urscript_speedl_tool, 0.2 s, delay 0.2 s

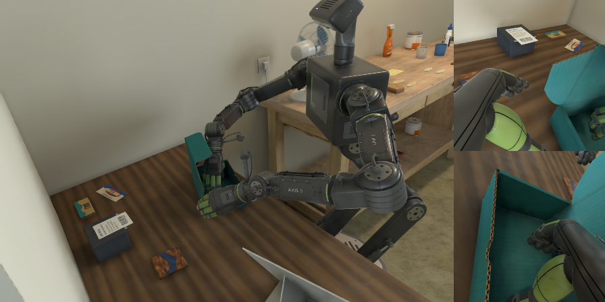R -100 744 1044, 1 100 1, -17 1 -99, 80, tips 15 -1 124, 21 94 125, 4 95 126, -13 95 122, -27 92 108. L -91 644 827, -19 70 69, 96 -1 28, 96, tips 15 12 123, 21 -105 124, 4 -106 125, -12 -107 122, -28 -105 102. Base. Camera 778, -5 49 87, 100 10 0

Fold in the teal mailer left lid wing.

speedl(in_tool([-0.002, -0.006, 0.001, 0.00, 0.00, 0.00]), a=5) # right
rq_move(42) # right
set_thumb([0.000, 0.000, 0.000]) # right
set_index([0.000, 0.000, 0.000]) # right
set_middle([0.000, 0.000, 0.000]) # right
set_ring([0.000, 0.000, 0.000]) # right
set_little([0.000, 0.000, 0.000]) # right
speedl(in_tool([0.003, -0.001, 0.004, 0.00, 0.00, 0.00]), a=5) # left
rq_move(0) # left
set_thumb([0.000, 0.000, 0.000]) # left
set_index([0.000, 0.000, 0.000]) # left
set_middle([0.000, 0.000, 0.000]) # left
set_ring([0.000, 0.000, 0.000]) # left
set_little([0.000, 0.000, 0.000]) # left
set_base([0.000, 0.000, 0.00])
